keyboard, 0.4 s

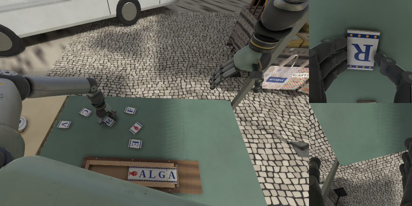R 285 356 346, 0 100 0, -97 0 24, 126, tips 0 -75 145, 23 74 147, 0 74 147, -23 74 147. L -301 783 451, 1 100 -1, -52 0 -85, 41, tips 0 31 145, 23 -29 147, 0 -28 146, -23 -28 146. Base. Head 14 53. Camera 809, 0 80 60, 100 0 0

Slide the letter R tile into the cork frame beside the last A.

L> f3 x16 thumb 0 -13 -4 index 0 9 -2 middle 0 8 -1 ring 0 7 -1
